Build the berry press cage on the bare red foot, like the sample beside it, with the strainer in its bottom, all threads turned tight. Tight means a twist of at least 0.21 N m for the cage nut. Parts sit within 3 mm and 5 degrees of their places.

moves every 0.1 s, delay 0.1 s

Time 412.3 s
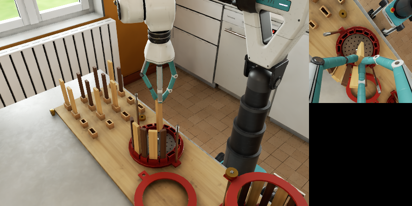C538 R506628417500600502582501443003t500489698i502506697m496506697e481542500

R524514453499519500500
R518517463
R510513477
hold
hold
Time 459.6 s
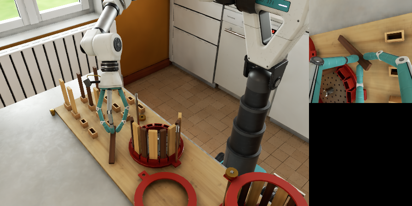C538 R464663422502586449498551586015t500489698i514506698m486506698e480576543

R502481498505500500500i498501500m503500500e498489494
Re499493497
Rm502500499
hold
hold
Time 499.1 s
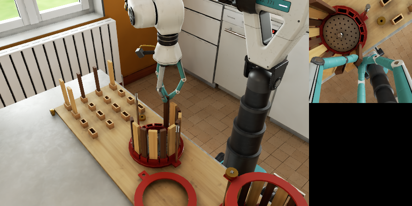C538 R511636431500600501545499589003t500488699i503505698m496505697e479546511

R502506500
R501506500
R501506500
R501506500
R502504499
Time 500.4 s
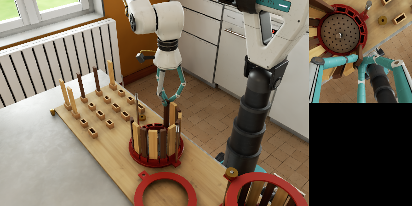C538 R511640431500600501545499589003t500488699i503505698m496505697e478548511

Rt500499500i501501500m499501500
Rt500499499i501500499m499500499
Rt500498499i502501499m498501499
R502497500t500493500i509504501m493503501
R502493500i510503501m492503502
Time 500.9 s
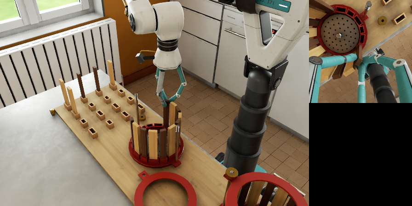C538 R511640431500600501545499589011t500484699i506507698m492507697e478548511

R502482500t500497500i509502501m493502502
R501471501t500501500m496501501e503486510
R495464508500501500500
R487464518500502500500m498500500
R475475532500504500500
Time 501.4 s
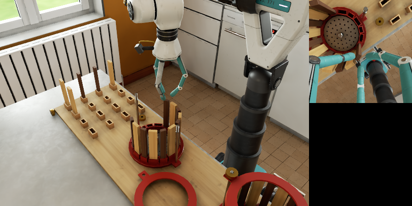C538 R510631432500600501546500589026t500480699i516510699m484510699e479545513

R466486544500505500500
R459495551500507500500
R457499555500508500500e509517568
R457501556501510500500e513516566
R457501555501510501500
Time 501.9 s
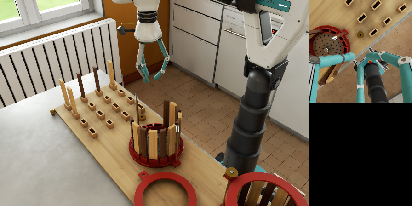C538 R493627453501600500555500584026t500480699i517510699m483510699e482548541

R457501555501511501500
R457501555501511501500
R457501555501512500500
R457502555500512500500
R457502556500511500500
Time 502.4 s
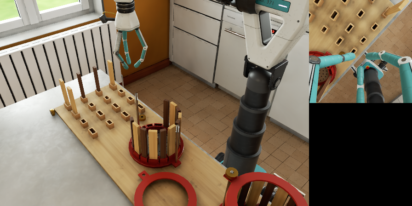C538 R477627474501600500566500575026t500480699i517510699m483510699e488555559

R457503556501510501500
R458509554501510501500
R461516550501509501500
R469522540501508500500
R478523529501506500500
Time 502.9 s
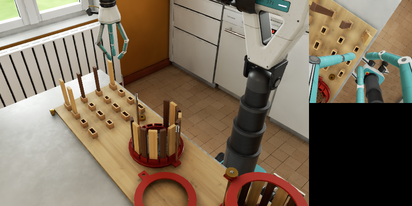C538 R459631496501600500576500565026t500480699i517510699m483510699e497565574

R488517517501504501500
hold
R500502502500501501500
hold
hold
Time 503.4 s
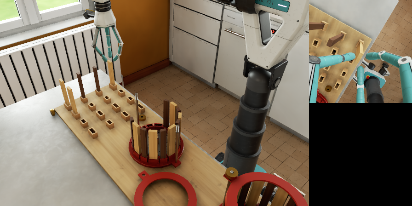C538 R454637502500600501579499561026t500480699i517510699m483510699e499568578

R501504499500498500500
R501510499500497500500
R501514499500497500500
R501514499t500502500i499499500m502499500
R502510500t500504500i497498500m504498500
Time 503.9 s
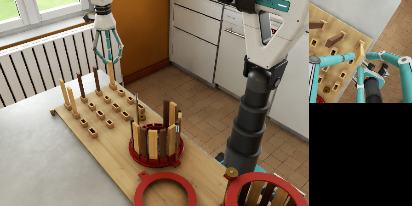C538 R454640501501600501577499563026t500481699i517510699m483510699e499568578

R502506500t500504500
Rt500504500i497498500m504498500
Rt500504500i497498500m503498500
Rt500504500i497498500m503498500
Rt500499500i497498500m504498500
Ri497497500m499500500
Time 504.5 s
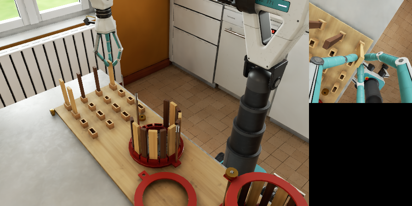C538 R454643502500600500577499564015t500487700i512508699m488507699e499568578

Ri496497500
Rt500505498i496497498m505497498
R501496499t500517494i483490492m520488492
R502486499t500526489i472483484m532482484
R502473499t500529487i472480483m528480483e503494501
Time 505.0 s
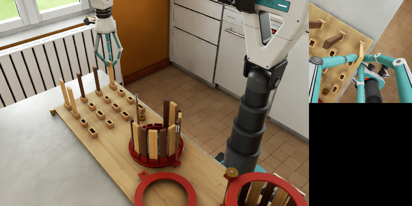C538 R454643502500600500577499564006t500487699i506505698m494505698e499568578

R505461496500499501500i473480484m526480485
R509455490t500528489m525479485
R518463478500495500500t500526489i474479484
R527476465500491500500
R535488454500485500500
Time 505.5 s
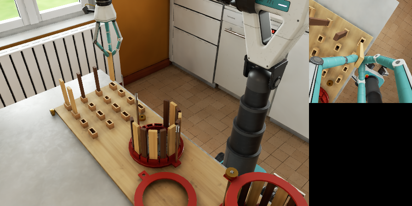C538 R456630499500600500576500565003t500488698i504505697m497505697e498565576

R539495447500482500500t500527489i475478484m524478485e482482472
R542497444500479500500
R543499444500477499500
R543499444500476499500
R543500444500475499500i476477485m523477485e481482457
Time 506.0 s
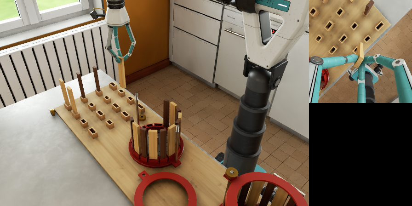C538 R471627478499600501558500582003t500488698i504505697m497505697e490557564

R543499444499476500500
R543499444499476500500
R543499444499478500500
R543500444500480499500e487487444
R542505445499484499500i477477485m522477485e490489444
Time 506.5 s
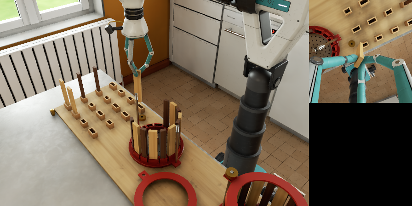C538 R487627455500600501527500596003t500488698i504504697m496504697e482550542

R540509448499488500500e493492444
R533515458499492500500e495498454
R524517469i478476485m521477486
R514513482
hold
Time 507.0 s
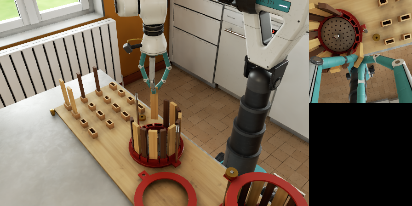C538 R502632435500600501510499599003t500487698i504504697m496504697e479546518

hold
Ri479476486m520477487
R502499500
hold
R503500500i480476486m518477487
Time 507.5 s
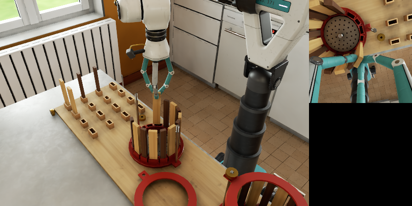C538 R503633433500600500510500600003t500487698i504503697m496503697e479547517

R503502501499501499500
R504503501
R503504501
R502503500
R502503500t501530487i481476486m517477487
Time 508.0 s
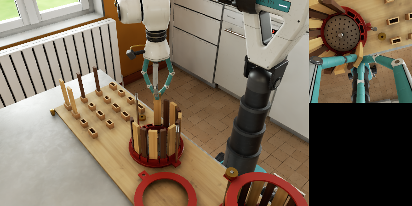C538 R503635434501600499511501599003t500486698i504503697m496503697e479548518

R502503500
R502504500
R502499500t501530488i482476487m516477488
hold
hold
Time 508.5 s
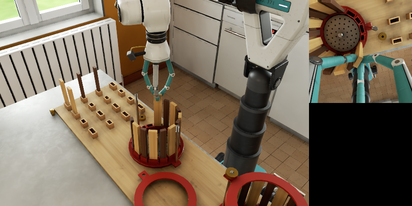C538 R504635434501600499511501599003t500486698i504503697m496503697e478548518

Rt501530487m515477488
hold
hold
R501496500t501530487i483476487m514477489
R501494500
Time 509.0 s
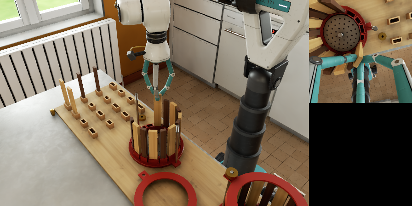C538 R504635434501600499511501599003t500486698i504502697m496502697e479548518

hold
R502496499m513476489
hold
R502498499
hold
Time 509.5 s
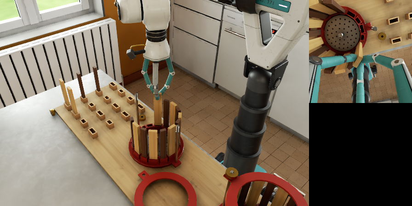C538 R503634433501600499511501599003t500485698i504502697m496502697e479548518

hold
R501499501
R501500501501499499500
R501501502
R501502501
R501502500500499500500
R502502500
